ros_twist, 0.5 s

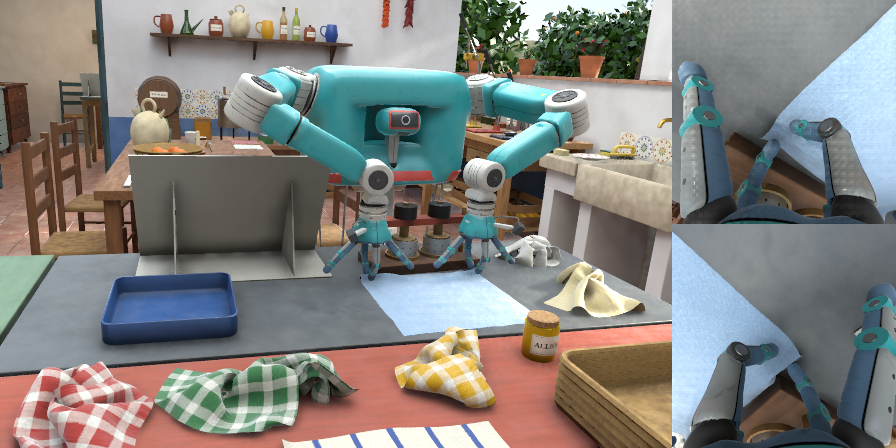R 396 -179 21, -1 0 -100, -100 8 1, 19, tips 0 -17 122, 96 0 109, 0 16 121, -96 0 109. L 414 76 23, 0 1 -100, 100 -8 0, 19, tips 0 17 122, 93 0 111, 0 -15 121, -94 0 110. Base. Camera 1489 -644 452, -91 32 -26, 32 95 4

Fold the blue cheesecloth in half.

right_twist: {linear: {x: 0.000, y: 0.001, z: -0.016}, angular: {x: 0.00, y: 0.00, z: 0.00}}
right_gripper: {position: 0.026}
right_thumb: {thumb_x: 0.000, thumb_y: 0.000, thumb_z: 0.000}
right_index: {index_x: 0.000, index_y: 0.000, index_z: 0.000}
right_middle: {middle_x: 0.000, middle_y: 0.000, middle_z: 0.000}
right_ring: {ring_x: 0.000, ring_y: 0.000, ring_z: 0.000}
left_twist: {linear: {x: -0.001, y: 0.001, z: -0.019}, angular: {x: 0.00, y: 0.00, z: 0.00}}
left_gripper: {position: 0.028}
left_thumb: {thumb_x: 0.000, thumb_y: 0.000, thumb_z: 0.000}
left_index: {index_x: -0.002, index_y: 0.000, index_z: 0.002}
left_middle: {middle_x: 0.000, middle_y: -0.002, middle_z: 0.001}
left_ring: {ring_x: 0.000, ring_y: 0.000, ring_z: 0.000}
cmd_vel: {linear: {x: 0.000, y: 0.000}, angular: {z: 0.000}}
